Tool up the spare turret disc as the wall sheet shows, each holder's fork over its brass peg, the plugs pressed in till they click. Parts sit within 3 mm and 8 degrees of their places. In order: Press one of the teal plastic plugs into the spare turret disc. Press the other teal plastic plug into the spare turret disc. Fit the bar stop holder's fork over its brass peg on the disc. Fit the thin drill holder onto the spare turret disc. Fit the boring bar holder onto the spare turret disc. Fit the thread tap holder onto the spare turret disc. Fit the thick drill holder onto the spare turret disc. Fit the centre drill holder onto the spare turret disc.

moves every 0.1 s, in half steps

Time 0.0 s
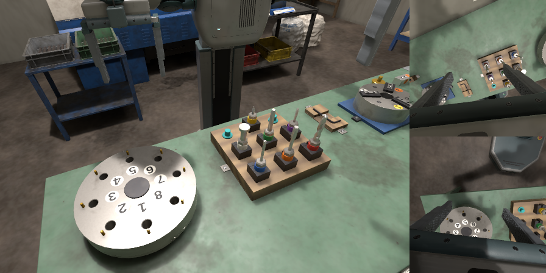C542 R458567383500600500598500519128e387514427 L587542345500600500402500481128e622489422

R502498502 L502498504
R518498507 L508498508
R546498510500502500493 L519498515
R579498517500510500500 L545498528
R611498522500518500490e568460439 L574498543
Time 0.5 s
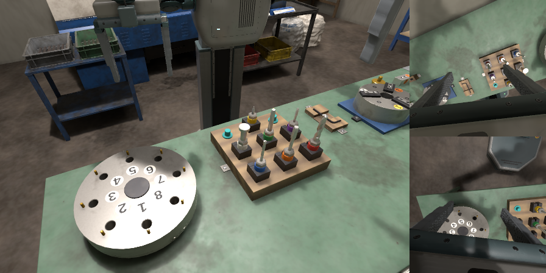C542 R465567384500600500599500516112e390512423 L591542348500600500402500481128e625489424

R631496527500530500500e585452431 L600500558
R641496527500540500489e599446428 L616498568
R641498527500550500500e607450428 L621498575
R641502529500554500489e615450432 L623498577
R639508529500556498500e620454437 L623498579
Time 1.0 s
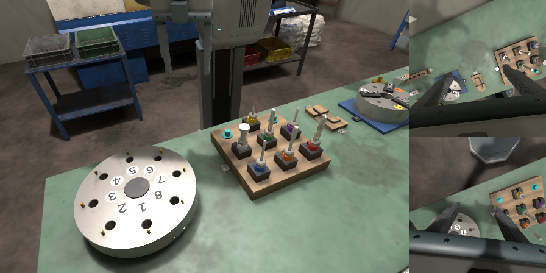C542 R494567388499600500599501485089e409501409 L614542361500600500402500481128e647488437

R639514527500558498490e626458441 L625498579
R639520527500558498500e630466445 L621498575
R639528527500558498489e638474449 L615498570
R635536527500558498500e638480455 L596498560
R631544527500558498489e638488461 L570498545
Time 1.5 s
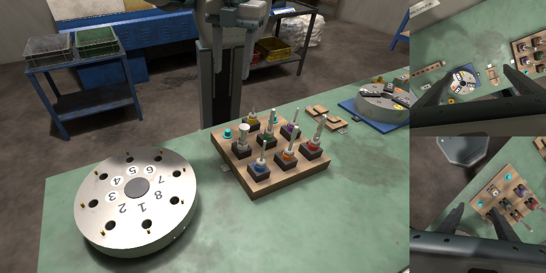C542 R523573393499600501584501446058e436493398 L638542374500600500402500481128e665491453

R627554525498558498500e637496465 L541498528
R621566525498558498490e637506469 L517498515
R615576522498558498500e633518473
R607586520500556498494e627528477
R593598520500550498500
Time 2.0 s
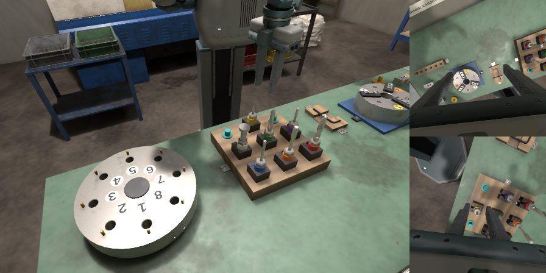C542 R547588397499600501556501417041e465494391 L642542377500600500402500481128e668492456

R579610515500542498500
R558618512498532498500
R536622507498520498500
R518608505e541566482
R506584504e525550487
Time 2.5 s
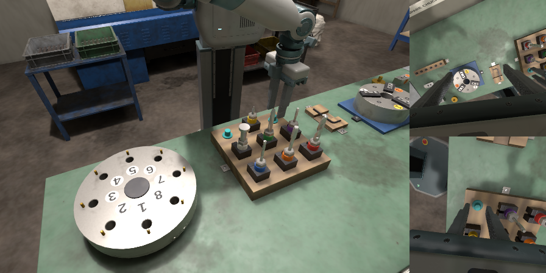C542 R557611399499600500540501409041e481506387 L642542377500600500402500481128e668492456

R500554504
hold
R498510502
hold
hold
L498498502
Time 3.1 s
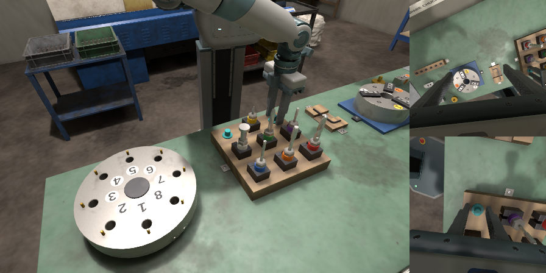C542 R558617399500600500540500409041e483510386 L642542377500600500402500481128e668492456

hold
hold
R496496502 L496496504
hold
L494494504
R496498502 L496496504
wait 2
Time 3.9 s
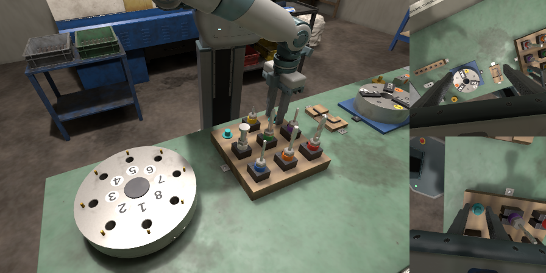C542 R557616399500600500540500409041e483510386 L642542377500600500402500481128e668492456

R498498502500500500460
hold
hold
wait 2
R496480502
R496452502
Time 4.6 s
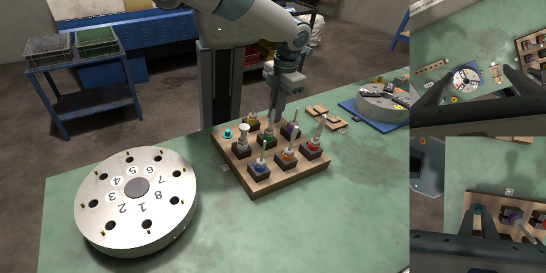C542 R557616399499600500540500409017e483509386 L642542377500600500402500481128e668492456

R488416494
R477388485
R457378470e431438517
R438382454e413446517
R418400439e399460516
